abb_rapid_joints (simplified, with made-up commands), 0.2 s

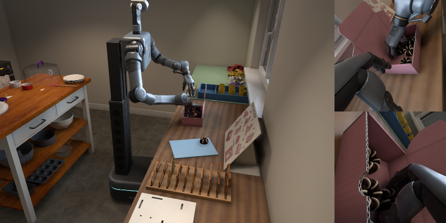R joints 7 38 -49 99 3 -31 9, 519 -127 23, 34 -15 -93, 63 77 11, 44, tips 16 13 123, 26 75 124, 6 72 124, -13 41 59. L joints 10 50 -43 128 41 -58 3, 437 90 143, -1 0 -100, -58 82 0, 96, tips 16 13 122, 29 -105 124, 6 -107 125, -13 -40 67. Torso joints 841. Base. Camera 449 -1839 891, -8 90 -44, 99 10 2
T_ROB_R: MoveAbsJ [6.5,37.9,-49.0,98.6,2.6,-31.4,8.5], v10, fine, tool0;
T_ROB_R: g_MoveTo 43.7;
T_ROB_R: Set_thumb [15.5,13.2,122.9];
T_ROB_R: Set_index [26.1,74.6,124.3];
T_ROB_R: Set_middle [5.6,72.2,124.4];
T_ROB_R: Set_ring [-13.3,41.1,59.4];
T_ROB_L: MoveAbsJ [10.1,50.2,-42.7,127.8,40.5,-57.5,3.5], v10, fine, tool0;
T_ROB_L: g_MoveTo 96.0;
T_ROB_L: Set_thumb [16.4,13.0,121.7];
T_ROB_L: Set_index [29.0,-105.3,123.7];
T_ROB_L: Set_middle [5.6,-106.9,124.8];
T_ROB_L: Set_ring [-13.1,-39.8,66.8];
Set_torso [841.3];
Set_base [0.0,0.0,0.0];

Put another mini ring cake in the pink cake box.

T_ROB_R: MoveAbsJ [6.4,37.9,-49.0,98.5,2.4,-31.2,8.6], v10, fine, tool0;
T_ROB_R: g_MoveTo 29.2;
T_ROB_R: Set_thumb [16.5,15.2,122.9];
T_ROB_R: Set_index [26.1,73.6,124.3];
T_ROB_R: Set_middle [5.6,71.2,124.4];
T_ROB_R: Set_ring [-13.2,40.6,60.1];
T_ROB_L: g_MoveTo 95.6;
T_ROB_L: Set_thumb [16.6,12.9,121.8];
T_ROB_L: Set_index [28.9,-105.7,123.8];
T_ROB_L: Set_middle [5.6,-107.5,124.7];
T_ROB_L: Set_ring [-13.2,-39.8,67.0];
